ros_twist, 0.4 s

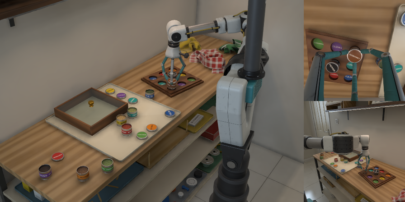R 498 -493 70, 1 1 -100, 64 77 1, 46, tips 0 -29 198, 26 15 199, -26 16 199. Base. Camera -211 1107 1047, 39 -75 -54, -89 -46 0

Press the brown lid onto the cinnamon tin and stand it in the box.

twist: {linear: {x: 0.001, y: 0.001, z: -0.036}, angular: {x: 0.03, y: 0.00, z: 0.00}}
gripper: {position: 0.031}
thumb: {thumb_x: 0.000, thumb_y: 0.000, thumb_z: 0.000}
index: {index_x: 0.000, index_y: 0.000, index_z: 0.000}
middle: {middle_x: 0.000, middle_y: 0.000, middle_z: 0.000}
cmd_vel: {linear: {x: 0.000, y: 0.000}, angular: {z: 0.000}}
